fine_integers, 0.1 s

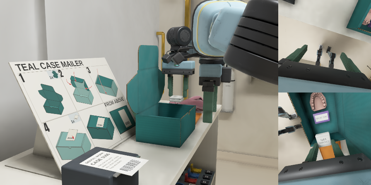R 605 -189 134, 0 -2 -100, 100 -6 0, 43. L 460 109 140, 0 0 -100, 0 -100 0, 110. Base. Camera 399 792 295, 34 -93 -16, -94 -34 0
60527,-18868,13352,22813,21409,-163,4290,45969,10866,14041,-31414,-15,3,11000,0,0,0

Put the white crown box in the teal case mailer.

61006,-16989,13253,22776,21435,-115,3294,45971,10862,14027,-31418,-14,2,11000,-2,-2,0
